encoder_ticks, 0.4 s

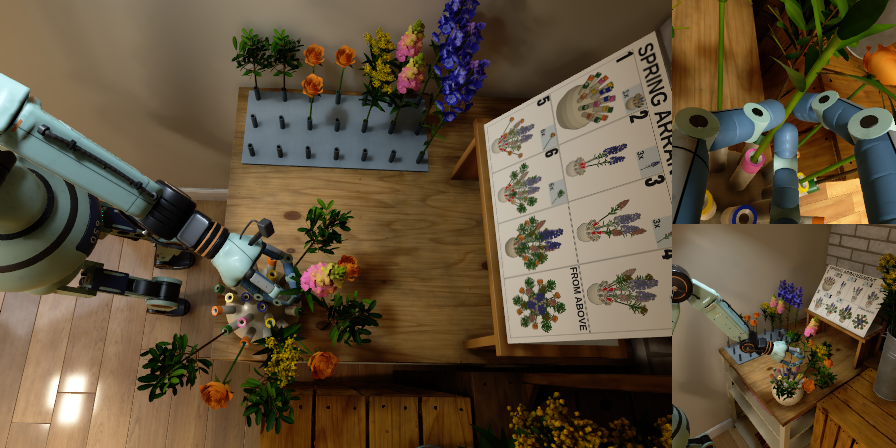R joints 14 11 126 23 -32 72, 543 -199 205, 79 -43 -43, -43 -90 11, 9, tips 0 -8 144, 12 7 147, -13 9 148. Torso joints 204. Base. Camera 589 -324 955, 4 32 -95, 100 1 4
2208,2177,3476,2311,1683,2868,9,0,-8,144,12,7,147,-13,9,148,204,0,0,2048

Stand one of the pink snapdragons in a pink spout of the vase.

2208,2186,3487,2299,1664,2881,0,0,1,138,9,0,144,-12,2,146,204,0,0,2048
